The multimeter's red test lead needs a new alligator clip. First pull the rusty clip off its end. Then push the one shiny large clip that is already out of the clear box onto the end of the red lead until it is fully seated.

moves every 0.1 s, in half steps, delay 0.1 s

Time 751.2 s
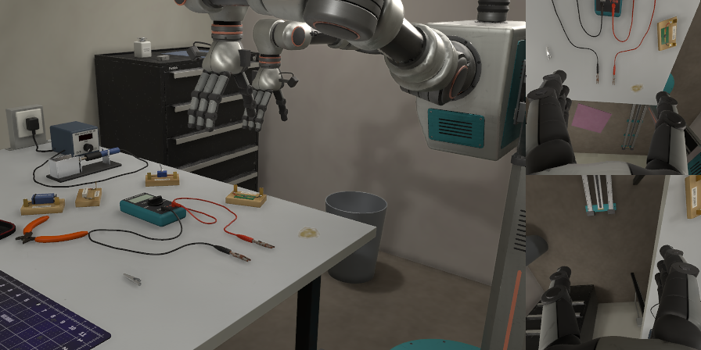C519 R504584620500600500438500421126t500425645i523574647m500574647r477574647e580529660 L482559513500600500562500579126t500576645i523426647m500426647r477426647e528502444

hold
B501500503
B503500511
B505500522
B507500533
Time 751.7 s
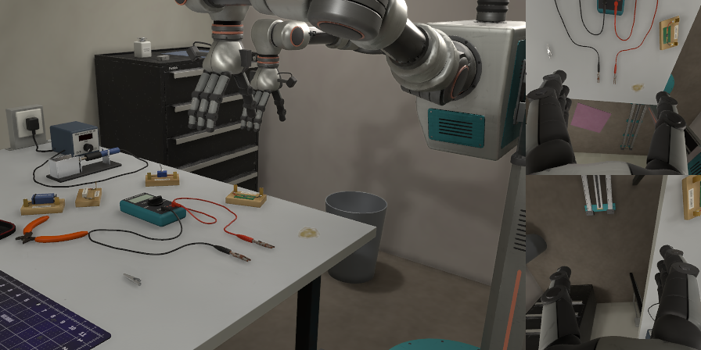C519 R503584617500600500440500420126t500425645i523574647m500574647r477574647e578529660 L483558510500600500560500580126t500576645i523426647m500426647r477426647e529502442

B510500543
B513499552
B515498559
B517498566
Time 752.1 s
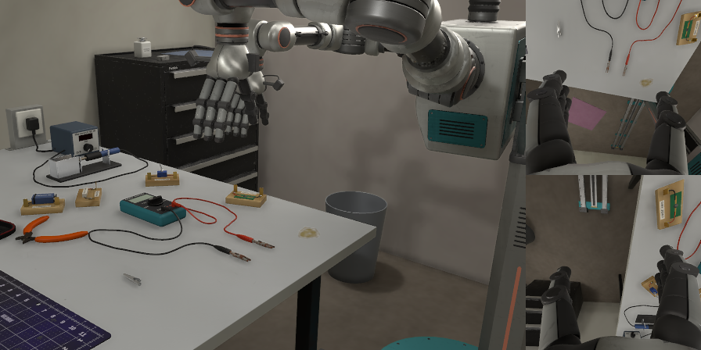C519 R491584601500600500452500412126t500425645i523574647m500574647r477574647e562529654 L486559492500600500548500588126t500576645i523426647m500426647r477426647e540502433

B518497572
B518495576
B518494577
B519493578
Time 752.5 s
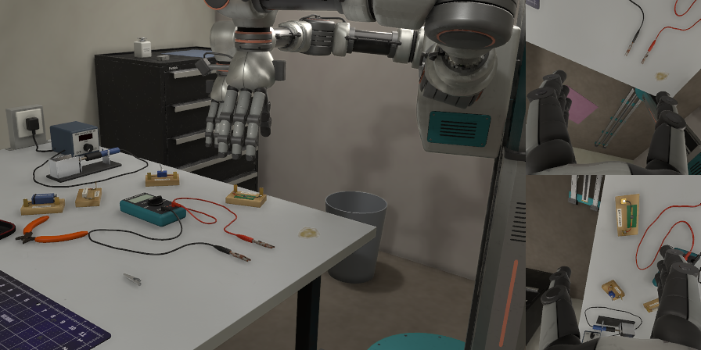C519 R478584574500600500473500404126t500425645i523574647m500574647r477574647e537529642 L498559467500600500528500596126t500576645i523426647m500426647r477426647e563502421

B518492577
B517492574
B515491570
B513491565
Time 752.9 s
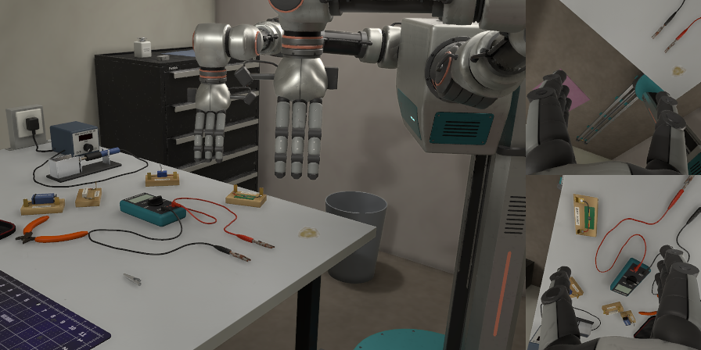C519 R472584545500600500495500400126t500425645i523574647m500574647r477574647e513529624 L516559445500600500505500600126t500576645i523426647m500426647r477426647e590502415

B512492558
B509492550
B507493540
B505495530
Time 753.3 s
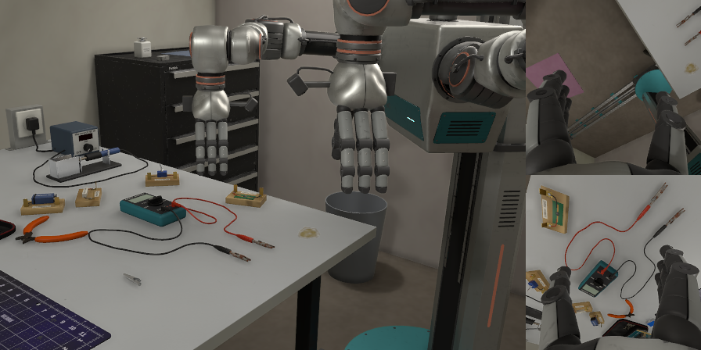C519 R473584525500600500512500401126t500425645i523574647m500574647r477574647e500528608 L533559434500600500488500599126t500576645i523426647m500426647r477426647e613502416

B503497520
B502499509
hold
hold
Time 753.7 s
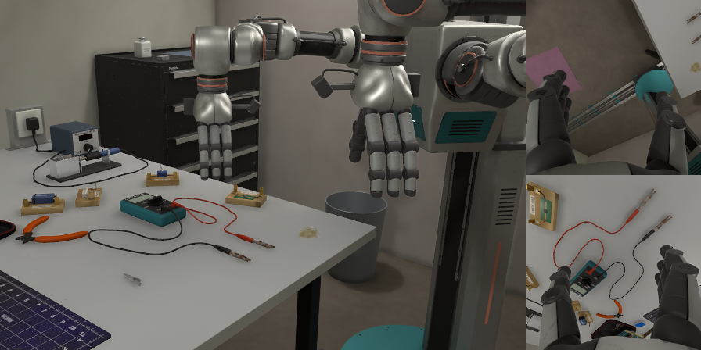C519 R475584518500600500517500402126t500425645i523574647m500574647r477574647e495528602 L539559431500600500483500599126t500576645i523426647m500426647r477426647e621502418

hold
hold
hold
hold
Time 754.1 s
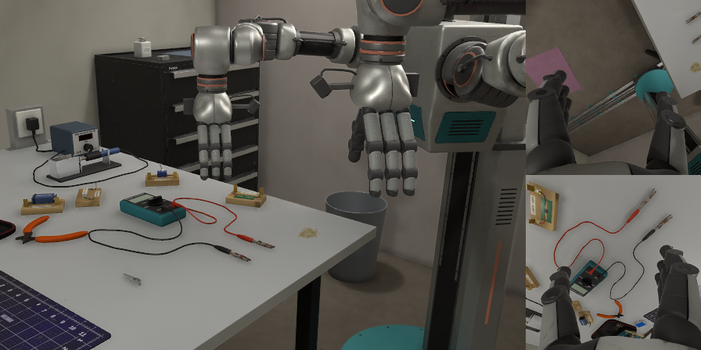C519 R475584519500600500517500401126t500425645i523574647m500574647r477574647e496529602 L539559431500600500483500599126t500576645i523426647m500426647r477426647e621502418

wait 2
Li500499500r500499500
Li500493497r500493497
Li500486493r500486493
Li500482490r500482490
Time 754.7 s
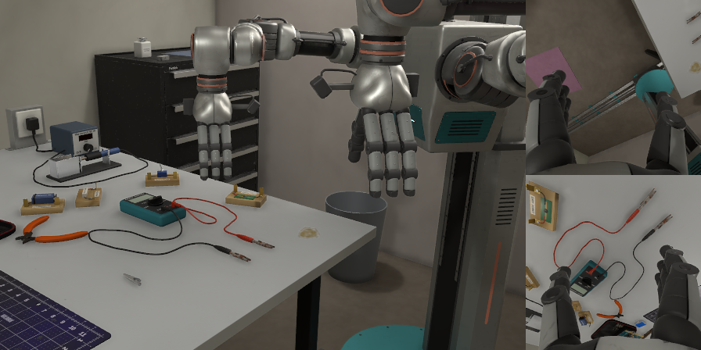C519 R475584519500600500517500401126t500425645i523574647m500574647r477574647e495529602 L539559431500600500483500599126t500576645i523424646m500426647r477424646e621502418

Li500479487r500479487
Li500485489r500485489
Li500490492r500490492
hold
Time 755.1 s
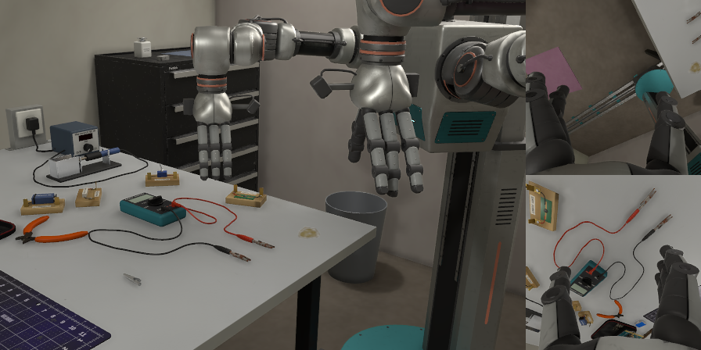C519 R475584519500600500517500401126t500425645i523574647m500574647r477574647e495529602 L539559431500600500483500599126t500576645i523402633m500426647r477402633e621502418

hold
Ri500501499r500501500
Ri500508497r500508497
Ri500517492r500514493
Ri500524486r500524485
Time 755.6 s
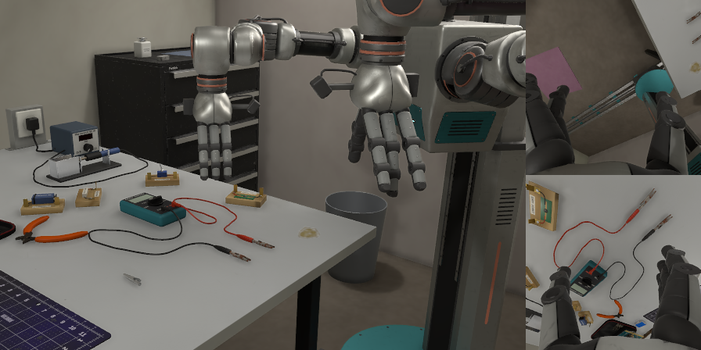C519 R475584519500600500517500401126t500425645i523578645m500574647r477578645e495529602 L539559431500600500483500599126t500576645i523398629m500426647r477398629e621502418

Ri500519487
Ri500514489r500515489
Ri500507494r500508494
hold
